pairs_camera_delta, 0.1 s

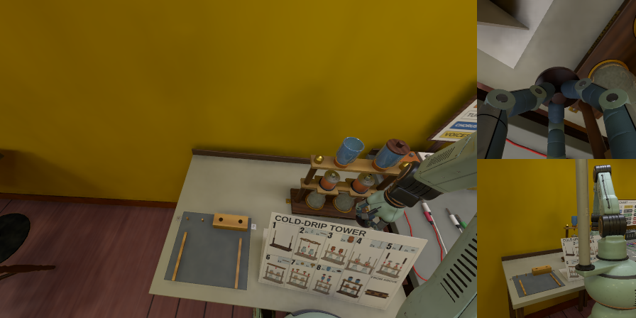R 443 206 672, 0 61 79, 10 -79 61, 10, tips 0 -11 145, 12 7 146, -12 7 146. Base. Head 6 52. Camera 1516, 0 -61 -79

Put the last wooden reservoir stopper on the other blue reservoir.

position x=-14 y=-32 z=-40 rotation rx=-0.2 ry=-0.1 rz=+0.2 grip=-1 thumb thumb_x=+0 thumb_y=+18 thumb_z=-11 index index_x=-25 index_y=-14 index_z=-18 middle middle_x=+25 middle_y=-14 middle_z=-18
